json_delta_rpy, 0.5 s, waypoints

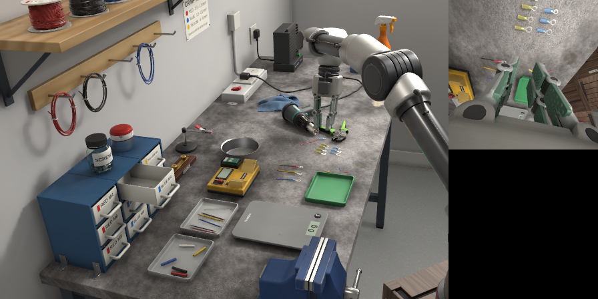R 221 -763 1027, 22 18 -96, -66 75 -1, 25. Camera 1026 499 1737, -31 -83 -47, -92 39 -8

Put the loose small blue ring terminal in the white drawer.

{"arm": {"position": {"x": -59.2, "y": -25.2, "z": -66.4}, "rotation": {"roll": -0.1, "pitch": 0.8, "yaw": 10.0}}}
